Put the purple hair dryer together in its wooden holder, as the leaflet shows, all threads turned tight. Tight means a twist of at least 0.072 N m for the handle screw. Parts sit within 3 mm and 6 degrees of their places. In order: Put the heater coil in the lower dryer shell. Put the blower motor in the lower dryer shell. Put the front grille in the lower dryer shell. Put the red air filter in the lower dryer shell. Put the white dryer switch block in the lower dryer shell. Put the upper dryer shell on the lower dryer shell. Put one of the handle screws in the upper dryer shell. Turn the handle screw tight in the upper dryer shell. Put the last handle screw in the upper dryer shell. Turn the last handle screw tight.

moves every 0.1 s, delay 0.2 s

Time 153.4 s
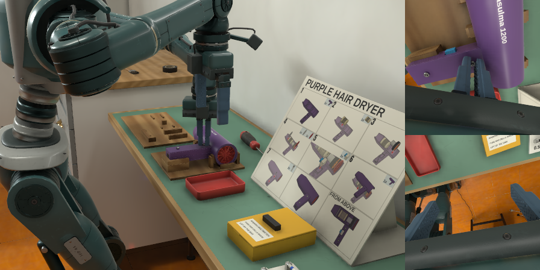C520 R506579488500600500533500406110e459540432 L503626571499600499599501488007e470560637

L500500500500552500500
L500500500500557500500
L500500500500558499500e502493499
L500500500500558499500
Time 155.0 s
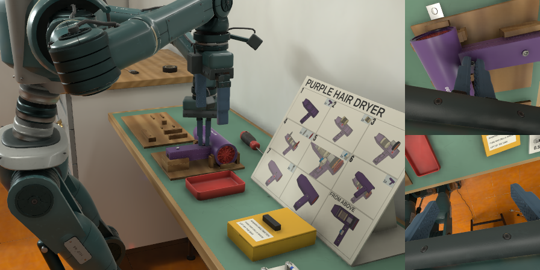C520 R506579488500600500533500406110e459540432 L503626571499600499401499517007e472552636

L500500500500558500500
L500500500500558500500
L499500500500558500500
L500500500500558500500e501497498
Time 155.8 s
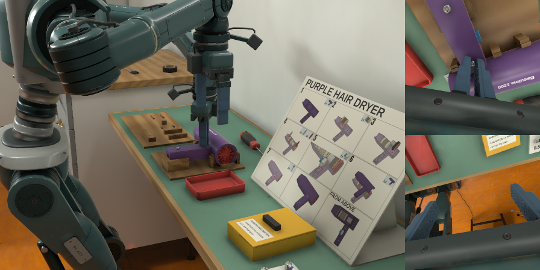C520 R506579488500600500533500406110e459540432 L503626571499600500540501592008e473550636

hold
hold
L500500500499500500510
L500500500500500500505
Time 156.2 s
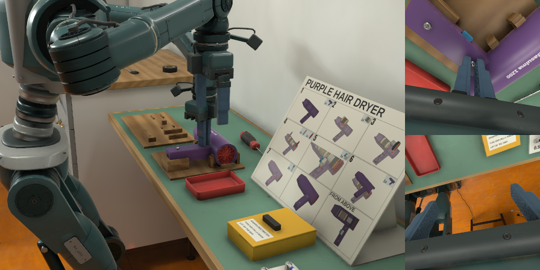C520 R506579488500600500533500406110e459540431 L503626571499600500560501580007e473550636

hold
hold
L500500500500498500500
L500499500500489500500e500496501
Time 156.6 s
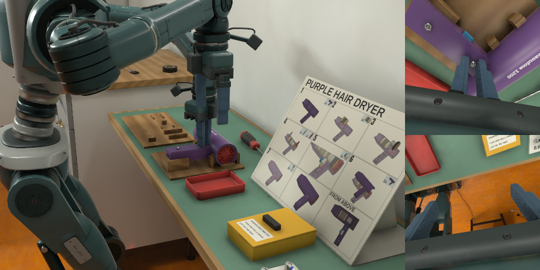C520 R506579488500600500533500406110e459540431 L503626571499600500561501580012e473550636

L500499500500477500500
L500499500500464500500
L500500500500455500500
L500501500500460500500e500500500
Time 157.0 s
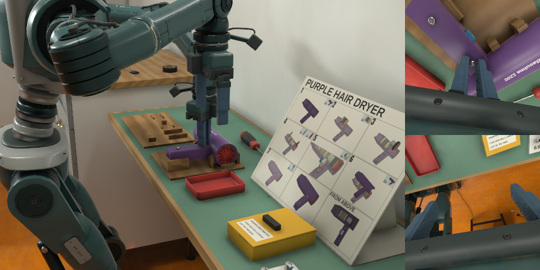C520 R506579488500600500533500406110e459540432 L503626571499600500539501592012e473549636

L500501500500470500488
L500501500500484500500
hold
L500501500500499500500
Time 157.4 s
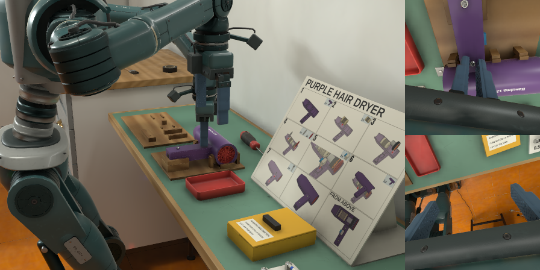C520 R506579488500600500533500406110e459540432 L503626571499600500491500600008e473550636

L500501500500502500500
L500501500500511500500
L500501500500523500500
L500501500500537500500
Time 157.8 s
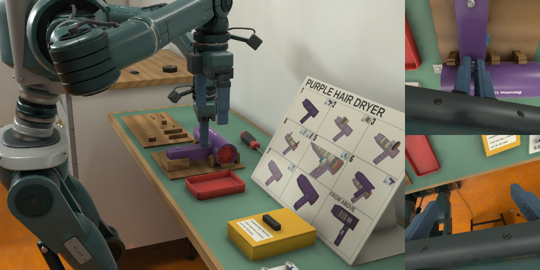C520 R506579488500600500533500406110e459540432 L503626571499600500489500599007e473550636

L500501500500545500500
L500501500500540500500e501497498
L500500500500529500500
L500500500500516500500
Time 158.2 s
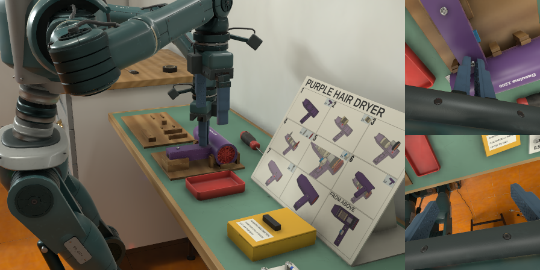C520 R506579488500600500533500406110e459540432 L503626571499600500543501591008e473549636

L500500500500505500500
hold
hold
L500500500500500500510
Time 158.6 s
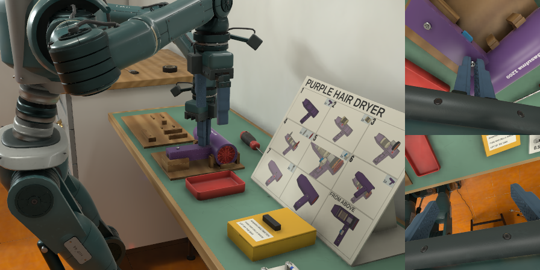C520 R506579488500600500533500406110e459540432 L503626571499600500560501580007e473549635

L500500500500500500505
hold
hold
hold
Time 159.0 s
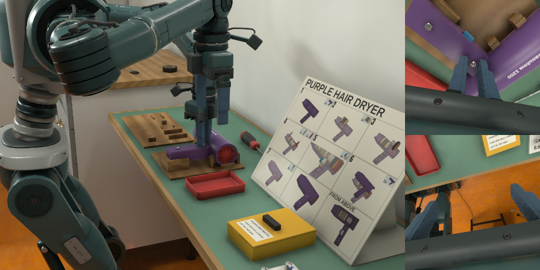C520 R506579488500600500533500406110e459540432 L503626571499600500560501580017e473549635

hold
L500496500
L500489500
L499480499
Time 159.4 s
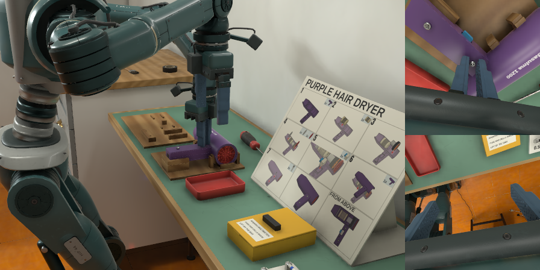C520 R506579488500600500533500406110e459540432 L503626571499600500560501580012e473549636

L497470499
L492463497500500500537
L486462495e499475503
L483467493
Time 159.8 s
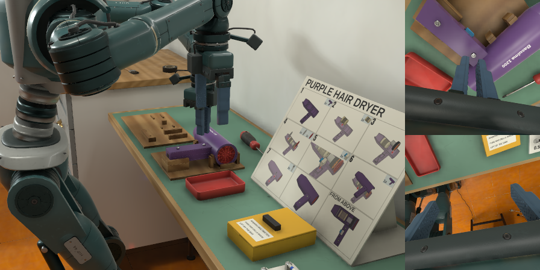C520 R506579488500600500533500406110e459540432 L501613571499600500560501580014e473542637

L482474493
L485482494
L490488496
L494494497
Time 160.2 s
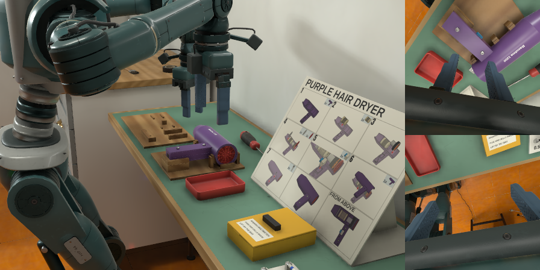C520 R506579488500600500533500406110e459540432 L494602568499600500560500580049e472535638

L497498498
hold
hold
hold
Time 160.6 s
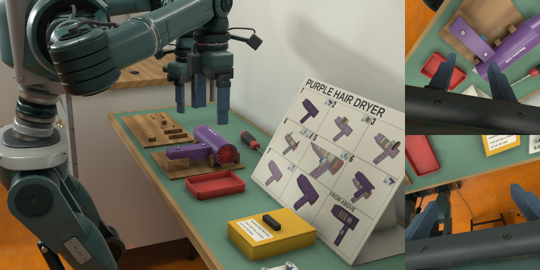C520 R506579488500600500533500406110e459540432 L492600567499600500560501580049e472534638

hold
hold
hold
hold
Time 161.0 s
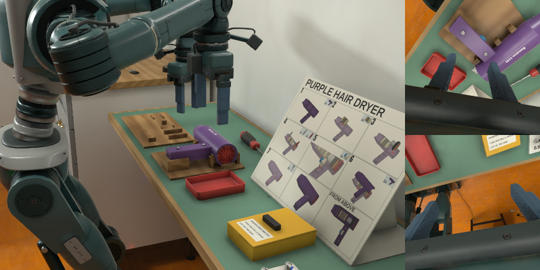C520 R506579488500600500533500406110e459540432 L492600567499600500560501580049e472534638

hold
hold
hold
hold
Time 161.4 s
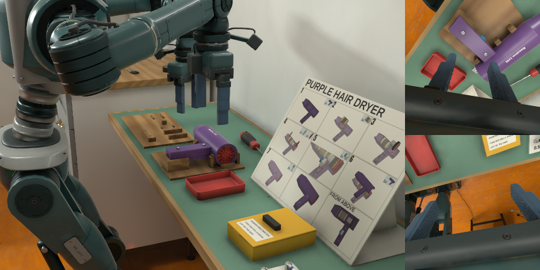C520 R506579488500600500533500406110e459540432 L492600567499600500560501580049e472534638

done
